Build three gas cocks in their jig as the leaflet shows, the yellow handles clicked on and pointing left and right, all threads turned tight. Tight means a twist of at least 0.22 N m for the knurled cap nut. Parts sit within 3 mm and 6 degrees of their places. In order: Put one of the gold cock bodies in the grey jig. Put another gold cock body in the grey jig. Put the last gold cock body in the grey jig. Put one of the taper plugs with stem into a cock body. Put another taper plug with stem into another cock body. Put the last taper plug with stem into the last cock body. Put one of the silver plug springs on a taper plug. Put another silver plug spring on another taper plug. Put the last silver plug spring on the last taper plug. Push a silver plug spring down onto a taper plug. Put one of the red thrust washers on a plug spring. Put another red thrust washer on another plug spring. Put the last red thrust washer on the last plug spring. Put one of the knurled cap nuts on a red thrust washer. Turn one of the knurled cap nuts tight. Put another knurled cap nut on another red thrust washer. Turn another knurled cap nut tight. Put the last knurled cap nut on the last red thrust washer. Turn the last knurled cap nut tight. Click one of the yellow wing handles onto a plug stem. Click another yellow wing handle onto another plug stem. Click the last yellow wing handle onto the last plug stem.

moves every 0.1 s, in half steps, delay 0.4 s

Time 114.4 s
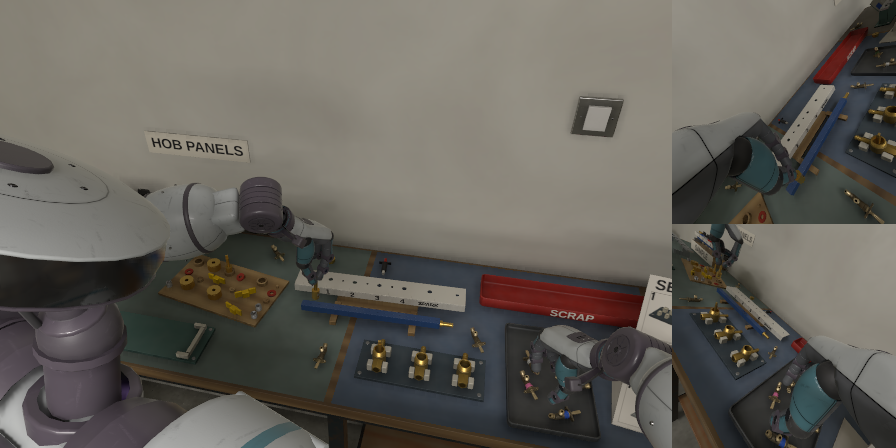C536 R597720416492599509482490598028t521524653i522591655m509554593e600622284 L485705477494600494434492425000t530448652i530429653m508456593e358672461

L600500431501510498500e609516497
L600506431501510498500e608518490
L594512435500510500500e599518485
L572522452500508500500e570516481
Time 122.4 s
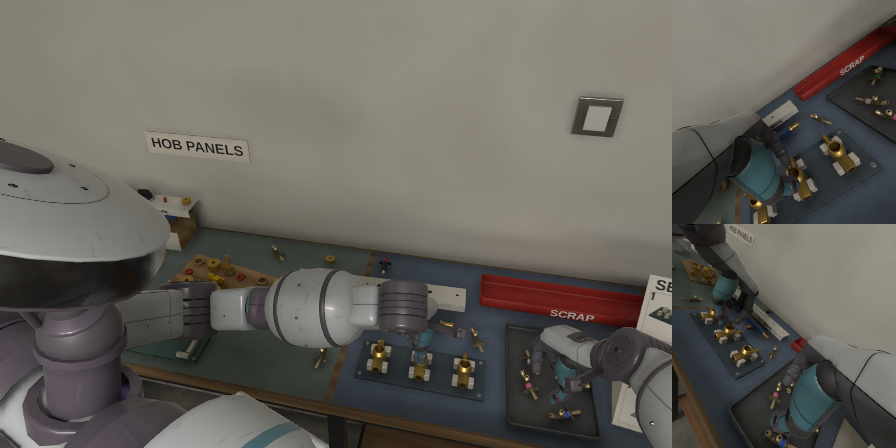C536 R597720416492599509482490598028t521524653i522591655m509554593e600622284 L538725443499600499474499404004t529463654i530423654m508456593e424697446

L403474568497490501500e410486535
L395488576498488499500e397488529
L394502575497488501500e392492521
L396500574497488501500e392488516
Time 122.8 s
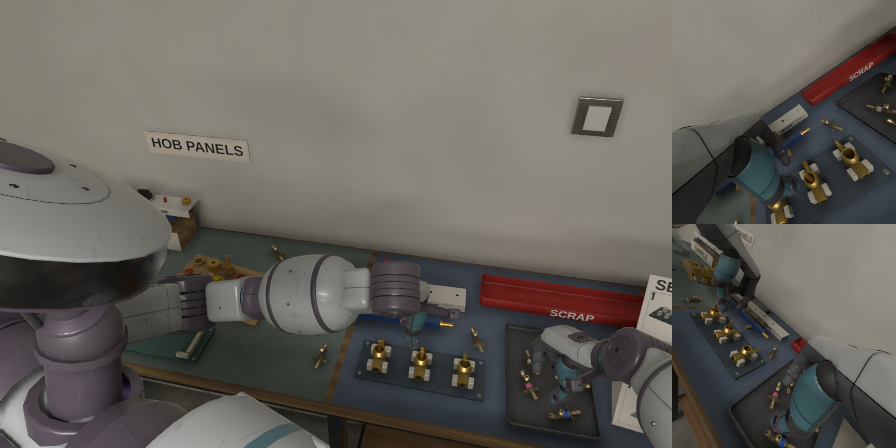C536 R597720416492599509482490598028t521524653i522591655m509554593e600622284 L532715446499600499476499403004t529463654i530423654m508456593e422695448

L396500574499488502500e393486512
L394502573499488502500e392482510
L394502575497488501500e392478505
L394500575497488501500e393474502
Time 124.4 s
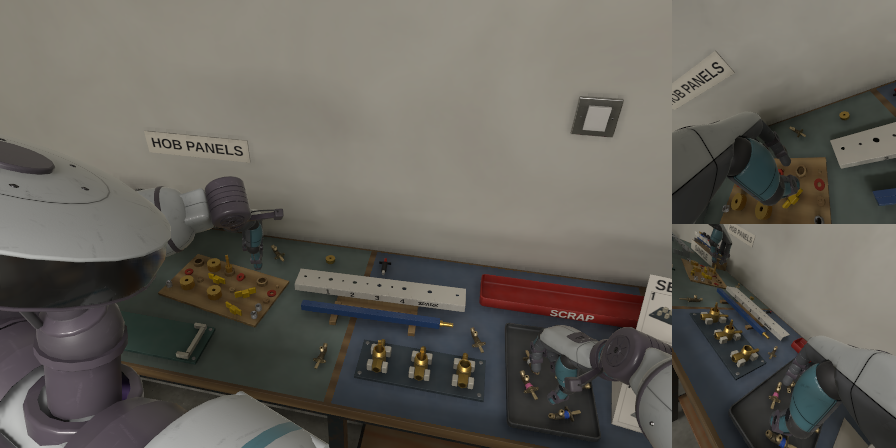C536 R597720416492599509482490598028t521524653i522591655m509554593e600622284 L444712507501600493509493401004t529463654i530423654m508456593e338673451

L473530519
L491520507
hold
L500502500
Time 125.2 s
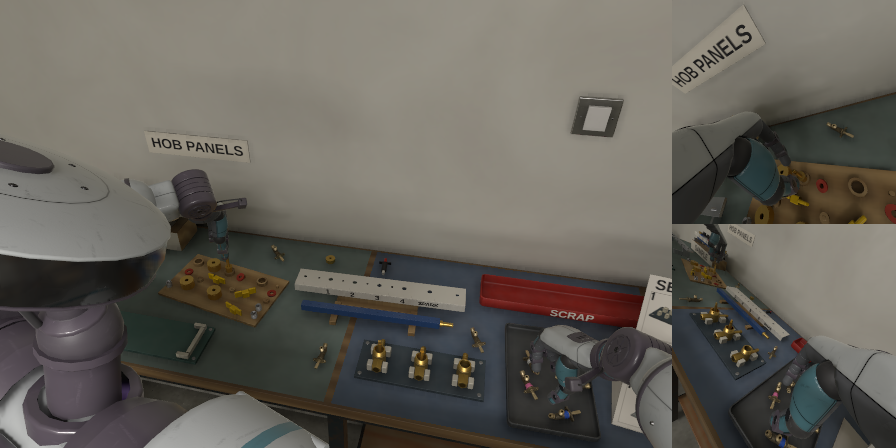C536 R597720416492599509482490598028t521524653i522591655m509554593e600622284 L422718522501600493517492402004t529463654i530423654m508456593e324664446

L504532502
L502528501
L500520500
L501512498
hold
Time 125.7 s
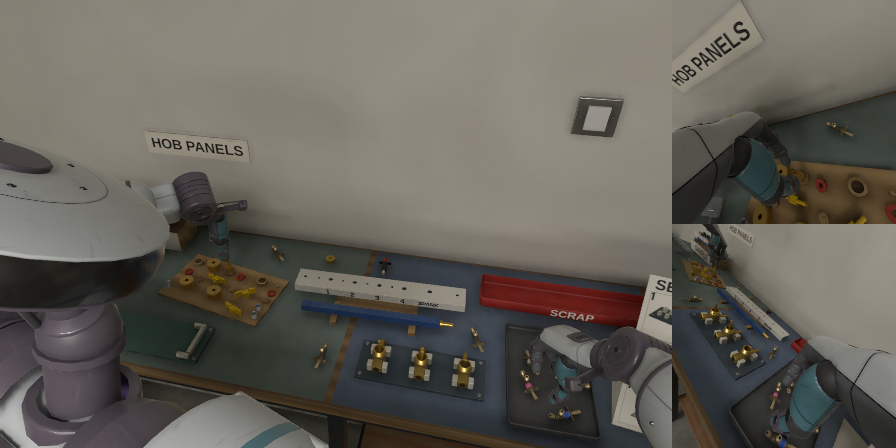C536 R597720416492599509482490598028t521524653i522591655m509554593e600622284 L422721522501600493517492402004t529463654i530423654m508456593e324665446

L501502498
L500502500
hold
hold
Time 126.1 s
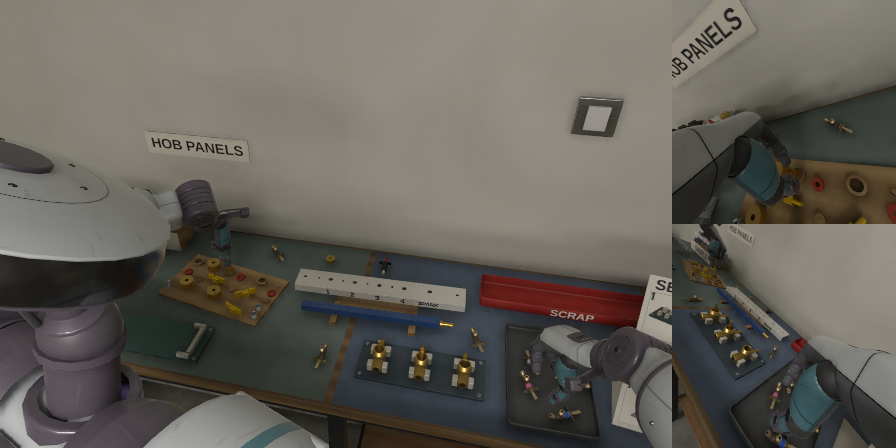C536 R597720416492599509482490598028t521524653i522591655m509554593e600622284 L423725522501600493518493402004t529463654i530423654m508456593e325666445

L502500501
hold
hold
hold
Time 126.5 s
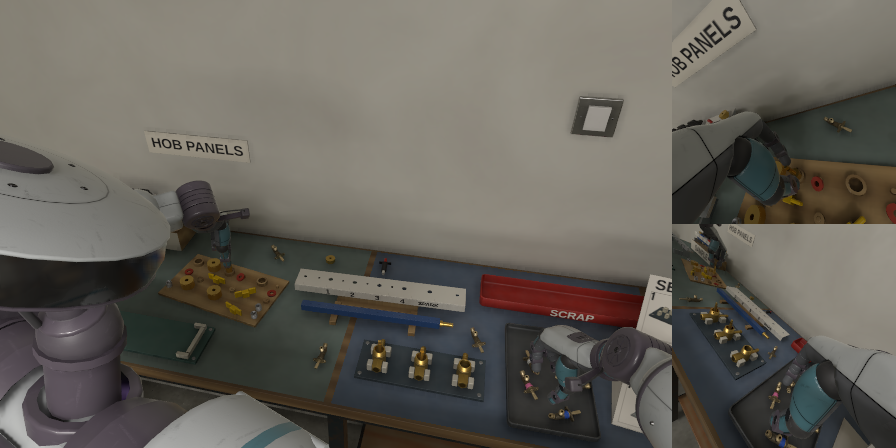C536 R597720416492599509482490598028t521524653i522591655m509554593e600622284 L423725522501600493517493402004t529463654i530423654m508456593e325667445

Lt500490499i501511496
hold
Lt500490499i500511496
Lt500492499i499510495
Lt501490498i499510495
Lt501489498i499510495
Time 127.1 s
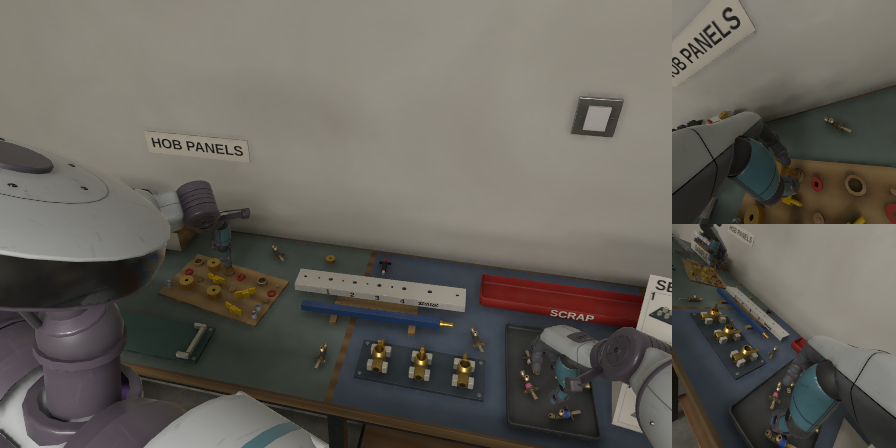C536 R597720416492599509482490598028t521524653i522591655m509554593e600622284 L423725522501600493517493402001t529461654i530425654m508456593e325667445

Lt502488497i499510495
Lt502486496
Lt503483494i500510495
Lt503481493
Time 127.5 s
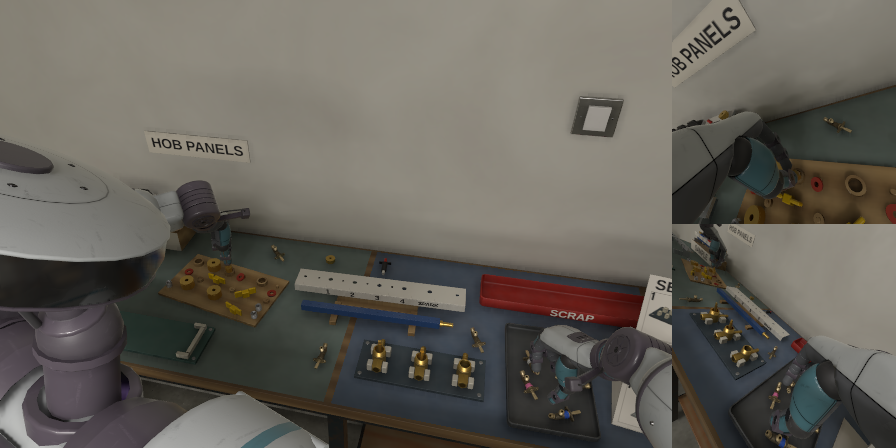C536 R597720416492599509482490598028t521524653i522591655m509554593e600622284 L423725522501600493517493402000t529454653i530434650m508456593e325667445

hold
hold
L500496500
L500488500
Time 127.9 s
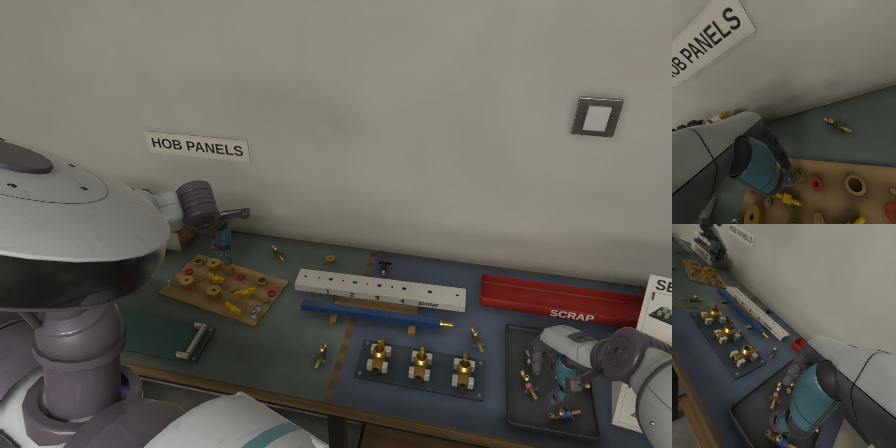C536 R597720416492599509482490598028t521524653i522591655m509554593e600622284 L423725522501600493517493402000t529452654i529434650m508456593e325667445

L500464500
L503440499t499501500e498476510
L517414490500504500500e504472517
L523418486500506500500
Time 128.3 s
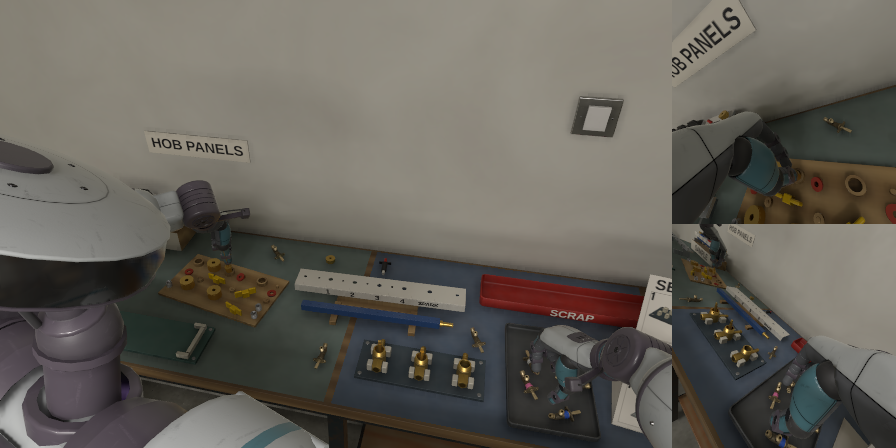C536 R597720416492599509482490598028t521524653i522591655m509554593e600622284 L423725522501600493517493402000t530450653i530432650m508456593e325667445

L517454490
L505488498
hold
hold
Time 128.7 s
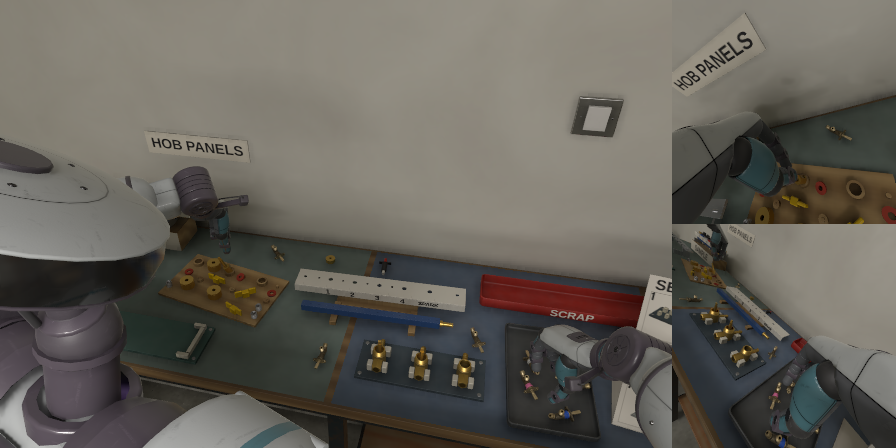C536 R597720417492599509482490598028t521524653i522591655m509554593e600622284 L424714522501600493517493402000t530452653i530436649m508456593e325663447

hold
hold
Lt500509500i500489504
hold
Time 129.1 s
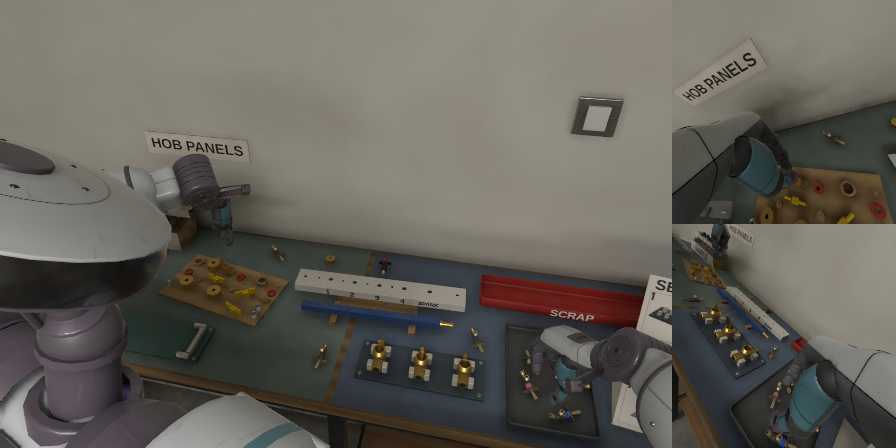C536 R597720416492599509482490598028t521524653i522591655m509554593e600622284 L426708520501600493515493401000t530453653i530437648m508456593e325662448

Lt499509501
Li500495502
Li500497502
hold
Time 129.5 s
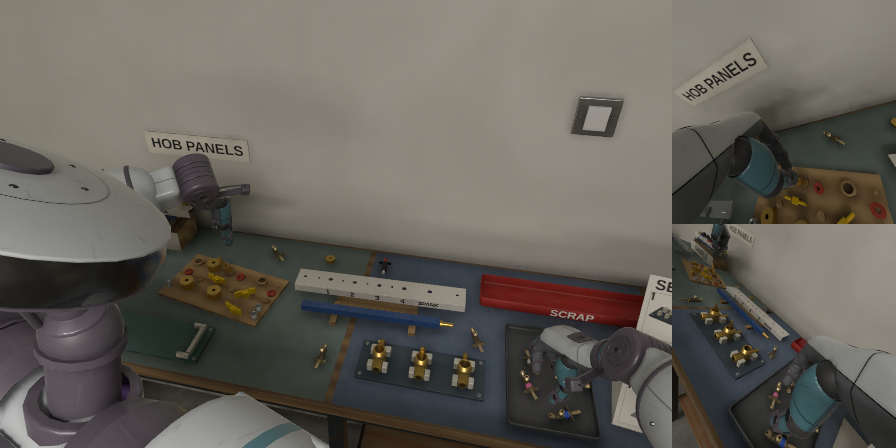C536 R597720416492599509482490598028t521524653i522591655m509554593e600622284 L426708520501600493515493401000t530456653i530434650m508456593e325662448

Li500497501
Li500498501
hold
Lt500500499
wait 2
L494516504
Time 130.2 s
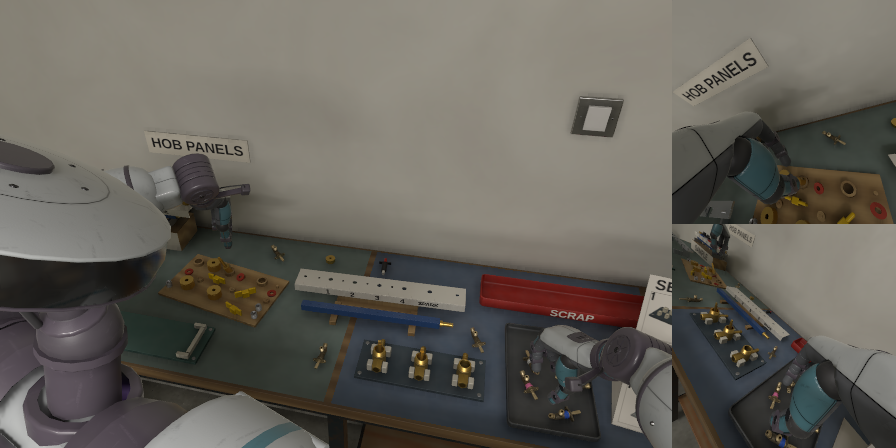C536 R597720416492599509482490598028t521524653i522591655m509554593e600622284 L426708520501600493515493401004t529463654i530422655m508456593e325662448

L489534506500498500500
L484554508500496500500
L485564509500496500500
L491562507
L497548503
L500530500
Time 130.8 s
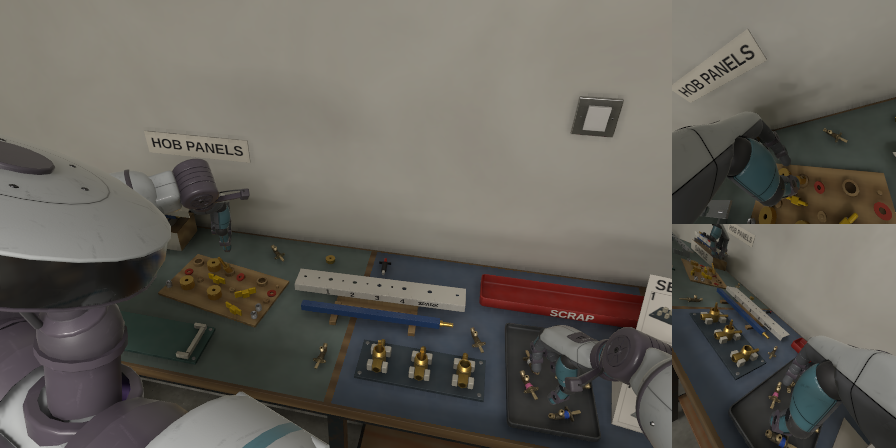C536 R597720416492599509482490598028t521524653i522591655m509554593e600622284 L425712521501600493516492402004t529463653i530422655m508456593e325662447

L501516498
hold
hold
hold
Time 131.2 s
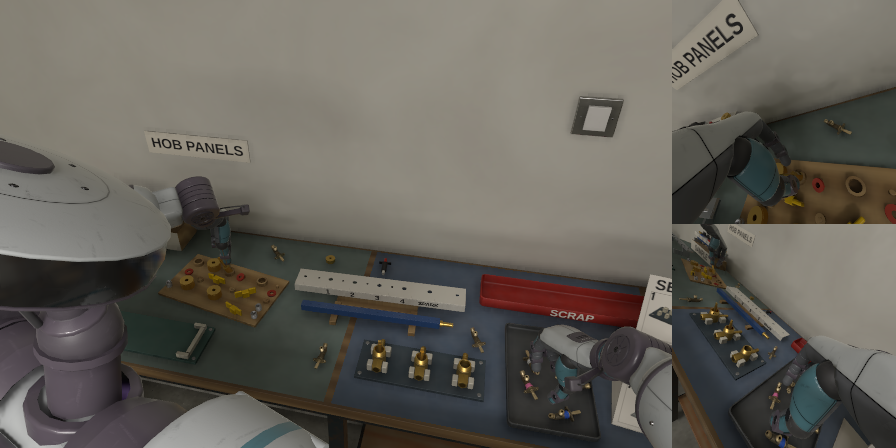C536 R597720417492599509482490598028t521524653i522591655m509554593e600622284 L423724522501600492517492402004t529463653i530422655m508456593e325666446

Lt500491500i500511497
hold
Lt500491499i500511496
Lt501491499i500511496
Li500510495
